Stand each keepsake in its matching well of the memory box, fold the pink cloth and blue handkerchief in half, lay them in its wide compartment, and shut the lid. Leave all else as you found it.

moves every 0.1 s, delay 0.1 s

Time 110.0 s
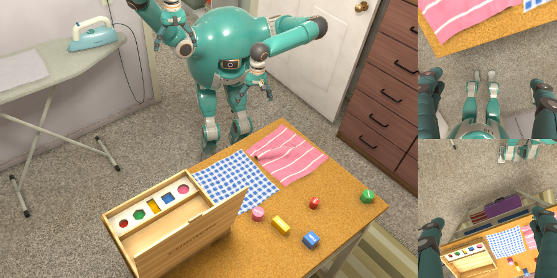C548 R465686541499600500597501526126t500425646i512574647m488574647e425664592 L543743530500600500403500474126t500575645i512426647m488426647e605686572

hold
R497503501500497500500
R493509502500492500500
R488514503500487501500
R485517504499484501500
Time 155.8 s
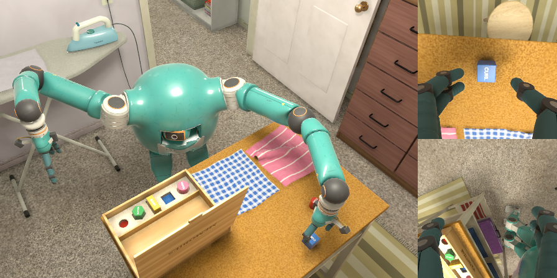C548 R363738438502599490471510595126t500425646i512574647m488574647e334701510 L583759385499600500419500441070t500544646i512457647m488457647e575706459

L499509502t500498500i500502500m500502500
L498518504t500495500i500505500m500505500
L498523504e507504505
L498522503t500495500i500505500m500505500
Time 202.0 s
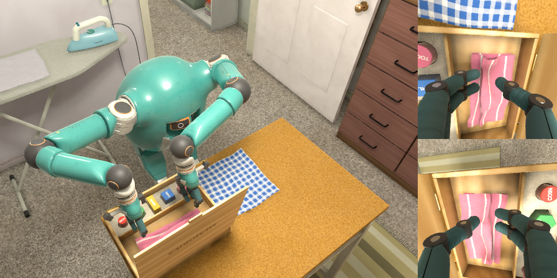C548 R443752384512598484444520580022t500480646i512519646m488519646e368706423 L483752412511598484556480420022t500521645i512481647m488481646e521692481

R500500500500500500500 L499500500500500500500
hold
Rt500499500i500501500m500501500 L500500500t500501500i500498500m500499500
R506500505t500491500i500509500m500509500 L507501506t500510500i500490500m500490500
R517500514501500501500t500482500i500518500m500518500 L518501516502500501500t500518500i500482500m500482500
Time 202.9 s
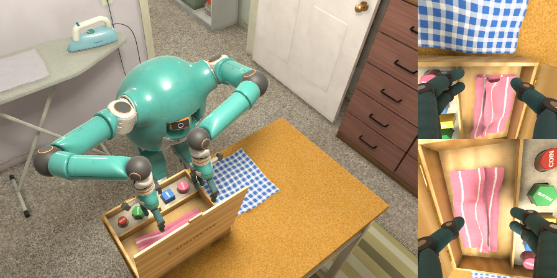C548 R455753395509599488443515581074t500454646i512545647m488545647e376707417 L496753423508599487557484419074t500547645i512455647m488455647e536689487

R537504532503499502500e538501484 L537504534504500502500e538494527
R538504532503500502500 L538504534504500503500
R537504532503500502500 L537504533504500503500
R536505532504500502500 L537506533504499502500
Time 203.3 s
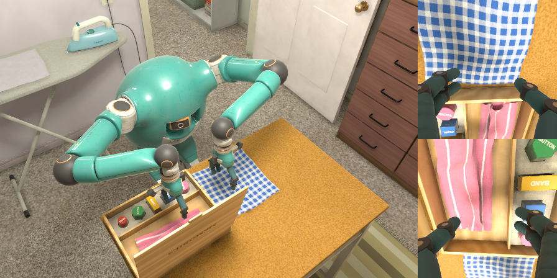C548 R472755409506600492442510581082t500450646i512549647m488549647e392709409 L512755438505600491557490419082t500550645i512451647m488451647e554687499

R536506531504500502500 L537506533504500502500
R536507531503500502500 L537506533504500502500
R537506531503500502500e545501499 L536507532504500502500
R536507531503500502500e546501502 L536507532504500502500
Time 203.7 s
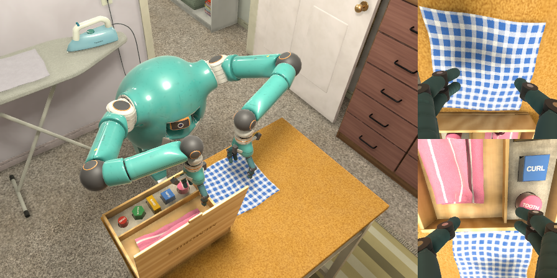C548 R488757423502600497442504582083t500450646i512549647m488549647e413711406 L529757452502600497558496418082t500550645i512451647m488451647e569689514

R531506527503500502500e540500505 L531506528503500502500
R523505520e530501504 L523505521502500501500
R514503512501500500500 L514504513
L505501504501500500500
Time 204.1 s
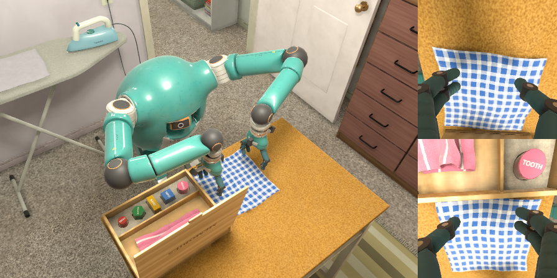C548 R500760434500600500442499582083t500450646i512549647m488549647e430711407 L541760464499600500558500418082t500550645i512451647m488451647e578692527

R500501500
hold
R500500500
R501507501 L500506499
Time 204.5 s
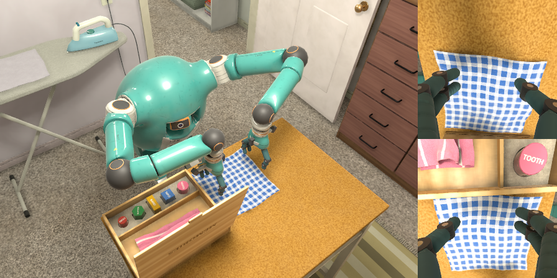C548 R501760434500600501442499582083t500450646i512549647m488549647e431711407 L542760464499600501558501418082t500550645i512451647m488451647e578693529

R501518502500501501500 L501517498500501500500
R501527502500502501500 L501525498
R502532502 L501529498500502500500
R501529502500501500500 L500527498e501508494
